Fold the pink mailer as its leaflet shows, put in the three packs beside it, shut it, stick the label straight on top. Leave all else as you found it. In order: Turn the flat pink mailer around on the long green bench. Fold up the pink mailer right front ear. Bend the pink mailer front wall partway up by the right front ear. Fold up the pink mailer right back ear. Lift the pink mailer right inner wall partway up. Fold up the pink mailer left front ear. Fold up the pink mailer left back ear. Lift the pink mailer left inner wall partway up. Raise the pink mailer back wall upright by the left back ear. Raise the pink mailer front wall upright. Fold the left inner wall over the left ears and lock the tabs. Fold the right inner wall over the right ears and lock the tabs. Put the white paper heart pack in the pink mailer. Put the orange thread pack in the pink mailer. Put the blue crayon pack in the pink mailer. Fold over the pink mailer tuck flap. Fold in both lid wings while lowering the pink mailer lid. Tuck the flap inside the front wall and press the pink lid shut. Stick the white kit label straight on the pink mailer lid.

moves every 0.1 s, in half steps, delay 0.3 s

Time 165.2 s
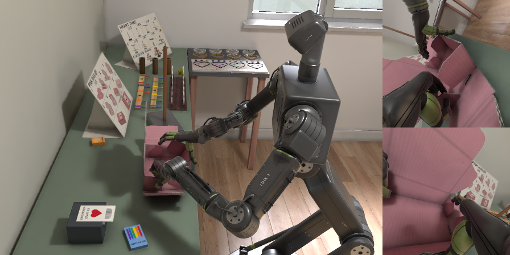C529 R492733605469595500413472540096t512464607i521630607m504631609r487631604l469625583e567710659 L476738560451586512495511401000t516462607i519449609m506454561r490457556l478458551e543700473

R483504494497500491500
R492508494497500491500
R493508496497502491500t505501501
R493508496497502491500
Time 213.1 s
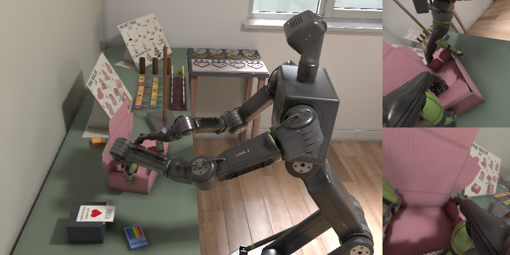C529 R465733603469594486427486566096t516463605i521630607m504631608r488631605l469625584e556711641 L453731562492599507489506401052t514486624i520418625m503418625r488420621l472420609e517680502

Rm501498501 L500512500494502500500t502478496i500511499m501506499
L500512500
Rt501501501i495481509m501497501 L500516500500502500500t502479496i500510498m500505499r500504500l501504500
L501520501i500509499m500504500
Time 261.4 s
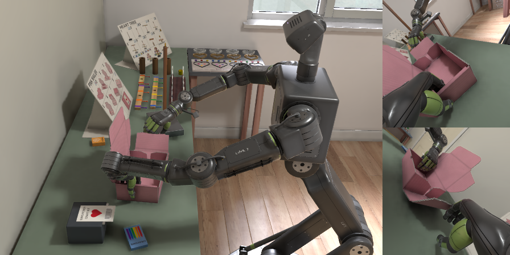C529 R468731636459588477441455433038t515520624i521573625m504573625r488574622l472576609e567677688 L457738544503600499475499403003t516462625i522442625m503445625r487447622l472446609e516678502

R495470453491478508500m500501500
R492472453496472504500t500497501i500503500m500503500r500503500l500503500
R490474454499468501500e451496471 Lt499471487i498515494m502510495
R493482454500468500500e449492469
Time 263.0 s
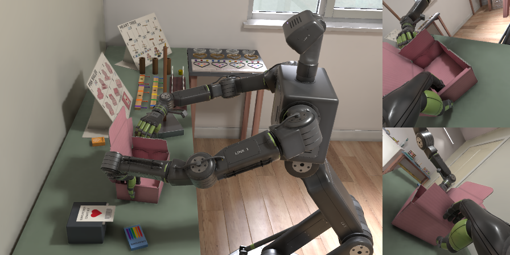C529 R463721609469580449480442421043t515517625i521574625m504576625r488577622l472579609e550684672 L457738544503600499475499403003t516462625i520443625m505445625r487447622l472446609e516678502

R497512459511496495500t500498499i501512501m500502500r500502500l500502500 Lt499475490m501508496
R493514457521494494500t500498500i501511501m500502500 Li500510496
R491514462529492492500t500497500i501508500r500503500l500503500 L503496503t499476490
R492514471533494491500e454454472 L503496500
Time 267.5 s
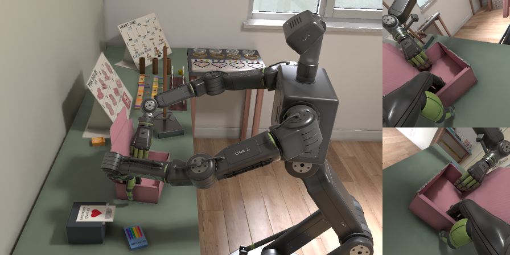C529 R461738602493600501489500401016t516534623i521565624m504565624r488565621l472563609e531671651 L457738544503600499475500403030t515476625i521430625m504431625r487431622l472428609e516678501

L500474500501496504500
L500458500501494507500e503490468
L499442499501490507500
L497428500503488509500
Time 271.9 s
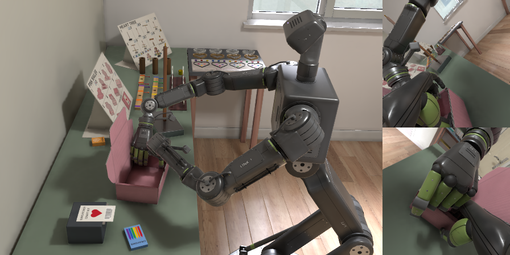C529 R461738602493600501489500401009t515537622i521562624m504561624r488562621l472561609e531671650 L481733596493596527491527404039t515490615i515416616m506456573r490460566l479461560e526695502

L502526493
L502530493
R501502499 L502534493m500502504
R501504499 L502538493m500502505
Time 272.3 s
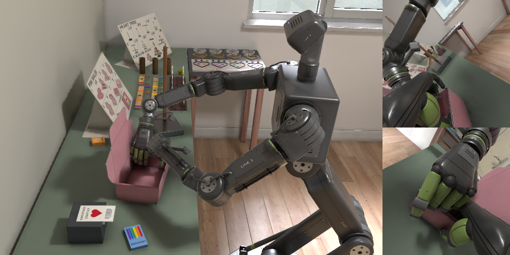C529 R461738602493600501489500401009t515537623i521561624m504561624r487562621l472561609e531671650 L481733596493596528491528404039t515490615i515416616m506455571r490460566l479461560e526696502

L502540493m500502506
Rt502514495i499493498m501493497r500498499l500499500 Lm500502507e501504501
Lm500502508
hold
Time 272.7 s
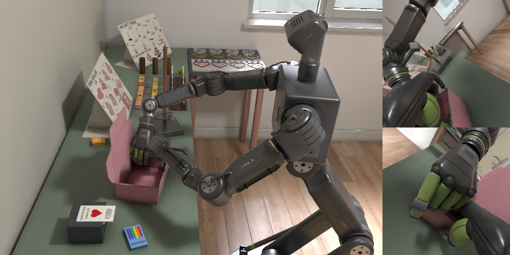C529 R461738602493600501489500401009t515537623i521561624m504561624r487562621l472560609e531671650 L481733596492595529491528405039t515490615i515416616m506456570r490460566l479461560e526696503

Lm500501509
Rt502520492i500490497m500492497 L502538490
Rt504528486i500486495m500490496r501497499 L502534490
Rt504529486i500485495 L502528493m499500509
R501502499m500489496 L503520494
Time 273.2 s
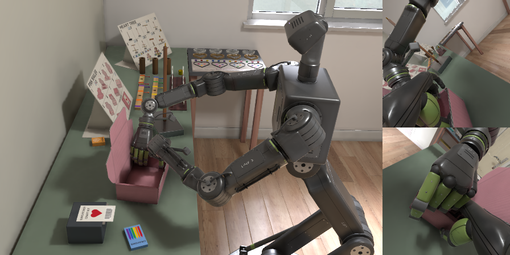C529 R461738601493600501489500401009t515537623i520561624m504561624r487561621l472560609e530671650 L481733596492595529491528405039t515490615i515416616m507457572r490460566l479461560e526696502

R501500499 L503514494
Rm501489495 L503510497
L503506500
Lm500499505
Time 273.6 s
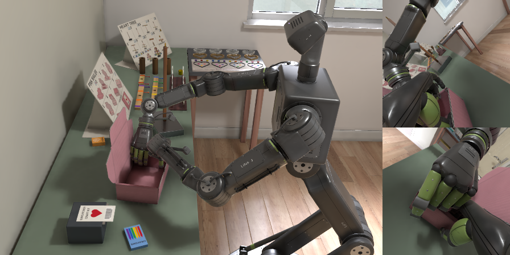C529 R461738601493600501489500401008t515538623i521560624m504560624r488560621l472560609e530671650 L481733596493596528491527404038t515490615i515416616m506458575r490460566l479461560e525695501

Rt504528487i499486495m500489496l500498500 Lm501500504
hold
hold
Rt504528486m501489495l501497499 Lm500499502
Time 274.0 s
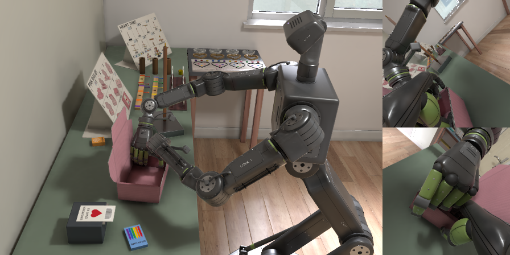C529 R461738602493600501489500401004t515540622i521559624m505559624r488560620l472559609e531671650 L481733596493596528491527404038t515490615i515416616m506458578r490460566l479461560e525695502

hold
Lm500499501
hold
Rt504525488i500488495m500490495l500498500 L503508497m499499500
Rt504522490i500490496m500491496 L503512497m499498500
Rt503519492i500492497m500492496r500499500 L503516497m499498500
Rt503517492i499493497l500498499 L503520497m500498499
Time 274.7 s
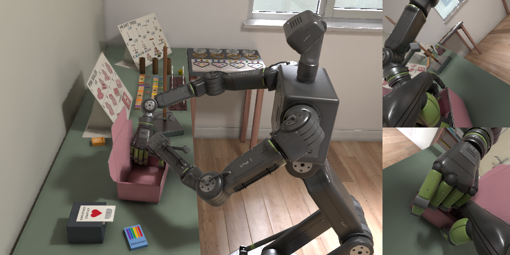C529 R461738602493600501489500401004t515540623i521558624m505559625r488560620l473558609e531671650 L481733596493596527491527404038t515490615i515416616m507458577r490460566l479461560e525695501

Rt503516493 L503522497499498499500
Rt503515494i500493498m500493497 L503526497
R501500499i500494498 L503530494496498498500m500499502
R501502499 L503532494m500500504
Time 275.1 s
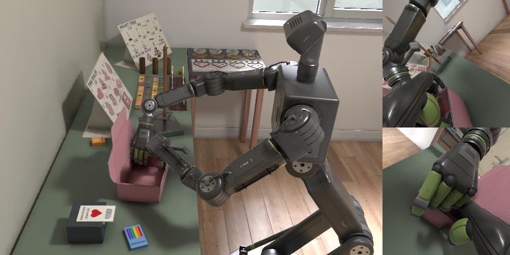C529 R461738602493600501489500401005t515539623i521559624m504559624r488560621l472558609e531671650 L481733596493596528491527404039t515490615i515416616m506456573r490460566l479461560e526696502

Rt503514495 L502534493494498497500m500501505
L502534493
Ri500494498 Lm500502507
Rt504514495
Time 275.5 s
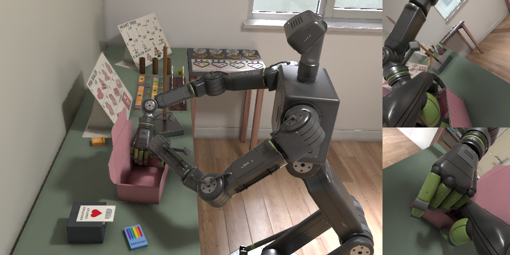C529 R461738602493600501489500401005t515539623i521559625m504559625r488560621l472559609e530671650 L481734596492595529492528404040t515490615i515416616m506454570r490460566l479461560e526696502

Rt503509497i500496499m500495498r500499500l500499500 Lm500502507
R502500496t501502500i500499500m500499500r500499500 Lm500502507
R502500493t500498500i500502500m500502500r500502500l500502500 Lm500501508
R499500490500498500500t500497500i500504500m500504500r500504500 Lm500501508
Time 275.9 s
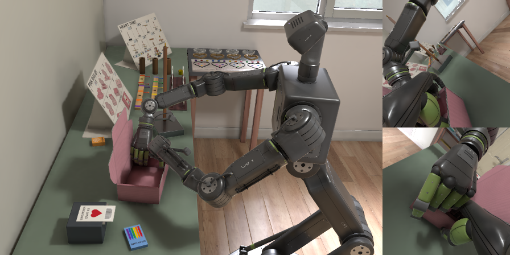C529 R461738602493600501489500401005t515539623i521559625m504559625r488560621l472559609e530671650 L480734596492595529493528404039t515490615i515416616m506456571r490460566l479461560e526696502

R499500487t500493500i500507500m500507500r500508500l500509500
R496498487t501488500i500509500m500509500r500509500l500514500 Lm500500508
R496498487499498499500t501488500m500507500 L503530494m500500508
R496498490t501490500 L503518494m500500508
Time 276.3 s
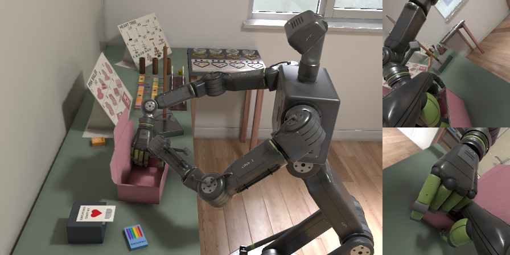C529 R461738600493600501490501401015t514533623i521563625m504563625r488564621l473562609e530671649 L480734596491595529493528404039t515490615i515416616m506457572r490460566l479461560e526696501

Rt500496501i500502501 L503500492
R500498500t500501501m500501500l499500500 L505470482
L504440469m499501504
L500420448500498500500m500500497
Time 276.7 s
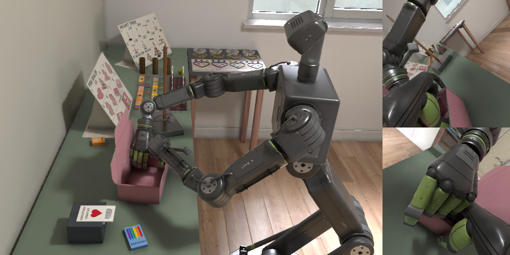C529 R460738598494600501491500400034t515520624i521570625m504570625r488570621l473573609e529671646 L481733595492596528493527404039t515490615i515416616m506457577r490460566l479461560e526696501

Rr499501501 L495426428500496503500m500500496
L486446412498494504500m500499494e505470435
L475462403497494503500e509470437
L469466400498494504500
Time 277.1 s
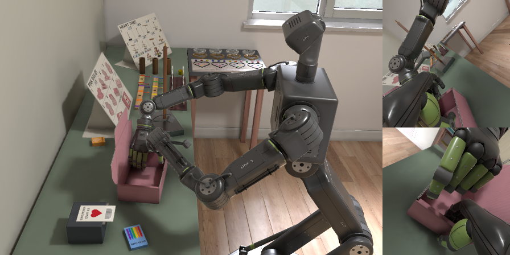C529 R460738598493600501491500400033t515523625i521570626m504570625r488571622l472573609e530671647 L479718582491596526495526404039t515490615i515416616m506457577r490460566l479461560e525691491

L472468408498494504500
L480476429500494503500
L487482451499496501500
L495492477
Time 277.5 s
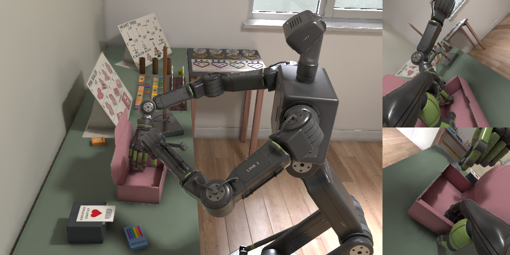C529 R460738598494600501491500400033t515523625i521570626m504570625r487571622l472573609e530671647 L473712564487596525499525403039t515490615i515416616m506457574r490460566l479461560e528685477

L499494496
L501498501
hold
hold
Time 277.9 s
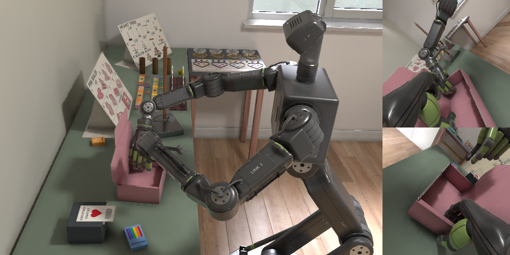C529 R460738598494600501491500400033t515523625i521570626m504570625r487571622l472573609e530671647 L471710557486596524500524403039t515490615i515416616m506457574r490460566l479461560e529684474

hold
L503498503
R503498503
hold
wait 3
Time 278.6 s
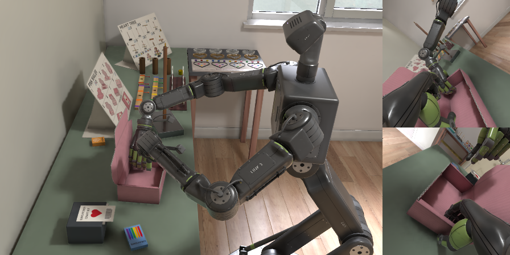C529 R460738598494600501491500400033t515523625i521570626m504570625r487571622l472573609e530671647 L471710557486596524500524403039t515490615i515416616m506457574r490460566l479461560e529684474

Lt501503503i501496504m500500507r500501502
Lt502510507i502488508m499496524r500502516l501503508
Lt498516508i504483508m498472545r498483545l500497531
Lt497516505i505487504m498448542r495454553l496470547
Lt498512501i504495501m499447526r497439538l492442537
Lt502505500i502497499r500453513l492444515
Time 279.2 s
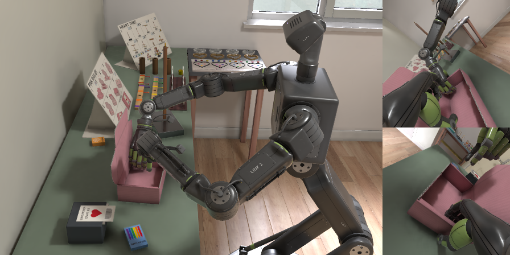C529 R460738598494600501491500400033t515523625i521570626m504570625r487571622l472573609e530671647 L471710557486596524500524403057t516500622i517403624m505452600r490462585l480464570e529684474

L501498501t502503500m500484500r502477500l496462495
Lm500491500r501487498l500484494
Lm500494500l501491496
R504494502 L506498497500498500500t500492501i501503500m500505500r500502499l501500500
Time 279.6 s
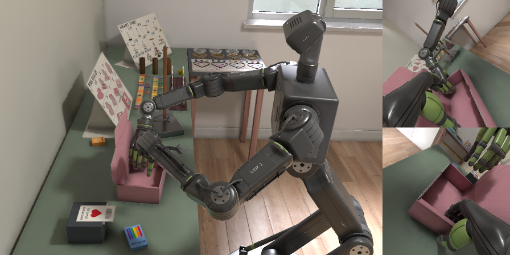C529 R460738598494600501491500400033t515523625i521570626m504570625r487571622l472573609e530671647 L471710557486596524500524403096t515511623i520398625m504400626r488401623l471404606e529684474

R503484503500498503500 L513496482499490499500m500504499r500504500
R500468506500496503500 L521494464499480496500m500504500r500504500l500505502
R500448506500496500500 L530490447497472494500t500498500m500503500r500503500
R500432506e494462508 L538490435497468491500
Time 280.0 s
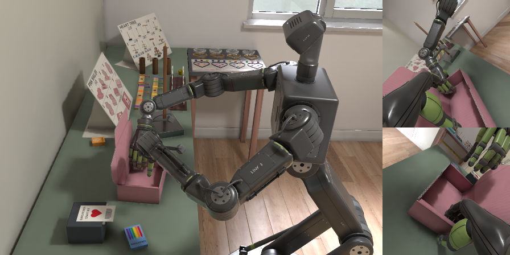C529 R460737598493600501491500400033t515523625i521570626m504570625r487571622l472573609e530671648 L472710556486596523503524403090t515506624i521402627m504399625r488399622l473401605e531683472

R501420507500498500500e495454515 L539488431497464491500i500496498m500503500
R511424515500502500500t500492500i500508500m500508500r500507500l500508500 L538488432497464491500t500495501i500494498m501500500
R538450535499514499500t500481500i500520500m500519501r500518500l501516500 L536490436496466493500t500500501i500492498m500501500
R565472557499526499500t500470500i500530500m500525502r500530500l499523496 L535490437496468493500i500496498
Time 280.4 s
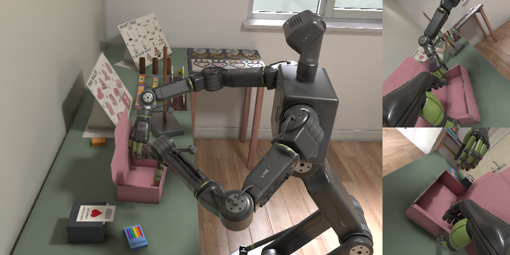C529 R460722600492600500494500400033t515523625i521570626m504570625r487571622l472573609e529663652 L480708540487597518530521407085t515504624i521405627m504402625r488402622l473406607e541680458

R578484569499530499500t500473499i500528498m500528500r501526500l501519494 L536490439497466491500t500502500
R583482568496530498500t500482498m500519499r501518499l500515493e574472600 L538490435497464491500i500503499
R584482567496532498500e582472590 L538490432496464493500t500495501i500501501m500502500e561438457
R584482567497532497500l499507497 L536490433496466493500t500486501i500506502m500504500
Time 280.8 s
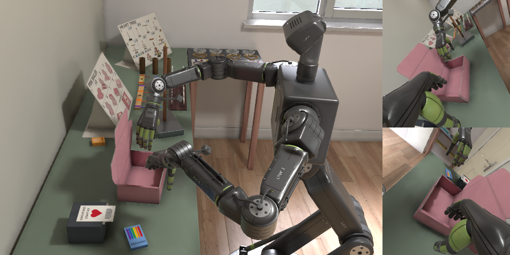C529 R471716610493600501478500402088t515495625i521600626m504596627r487599623l472594607e540658672 L486706528488598513551518416087t515504625i521401626m504403625r488402622l473406607e554672446

R584482567497530497500l499503499 L529490446499472493500t500501499i500501500m500499500
R581482566497530497500 L521494461499480493500m500498500
R580484568500532497500 L512496481499490496500
R581484569500532497500
